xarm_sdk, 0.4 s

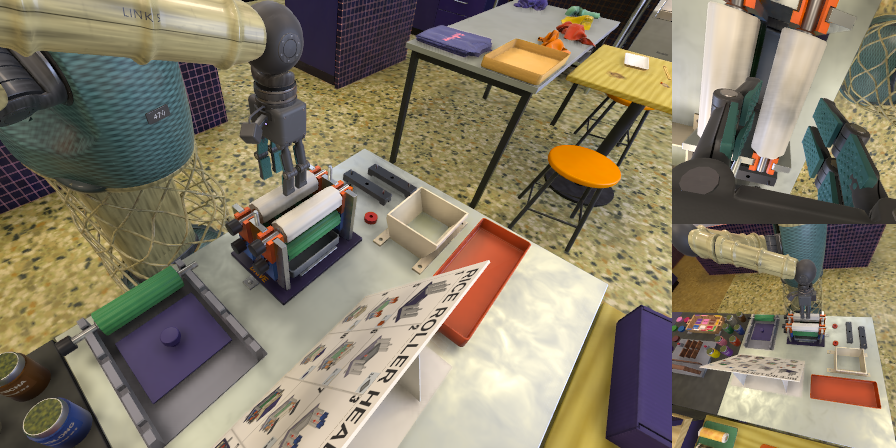R 596 -39 1039, 0 0 -100, -98 21 0, 52. Base. Camera 914 -418 1432, -32 60 -73, 86 51 5
arm.set_servo_cartesian([596.2, -38.8, 1039.4, -179.9, 0.1, -102.1])
arm.set_gripper_position(393)
base.move(0.0, 0.0, 0.0)

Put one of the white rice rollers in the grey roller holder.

arm.set_servo_cartesian([597.5, -37.9, 1007.0, -180.0, 0.0, -102.3])
